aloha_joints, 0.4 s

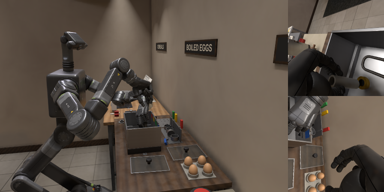R joints 59 65 -18 124 77 -93 -12, 431 -319 1092, 31 -29 -91, 68 73 -1, 37, tips 15 21 124, 24 73 126, 7 73 125, -10 40 66, -21 39 60. L joints 61 1 -55 80 75 -81 -67, 443 -141 894, 25 -17 -95, 57 82 0, 17, tips 15 -29 124, 24 -61 126, 6 -61 125, -10 -42 56, -22 -42 51. Torso joints 268. Base. Camera 289 -1274 1368, 13 96 -24, 99 -14 -2
[1.072, 0.018, -0.960, 1.402, 1.314, -1.416, -1.165, 0.18, 0.015, -0.029, 0.124, 0.024, -0.061, 0.126, 0.006, -0.061, 0.125, -0.010, -0.042, 0.056, -0.022, -0.042, 0.051, 1.023, 1.129, -0.322, 2.160, 1.336, -1.620, -0.204, 0.38, 0.015, 0.021, 0.124, 0.024, 0.073, 0.126, 0.007, 0.073, 0.125, -0.010, 0.040, 0.066, -0.021, 0.039, 0.060, 0.268, 0.000, 0.000, 0.000]

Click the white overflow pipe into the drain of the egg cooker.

[1.068, 0.014, -0.960, 1.397, 1.309, -1.408, -1.169, 0.02, 0.016, -0.037, 0.122, 0.023, -0.055, 0.124, 0.006, -0.058, 0.124, -0.010, -0.043, 0.056, -0.021, -0.042, 0.051, 1.022, 1.130, -0.321, 2.159, 1.336, -1.619, -0.204, 0.38, 0.015, 0.021, 0.124, 0.024, 0.072, 0.126, 0.007, 0.073, 0.125, -0.010, 0.040, 0.067, -0.021, 0.039, 0.059, 0.268, 0.000, 0.000, 0.000]
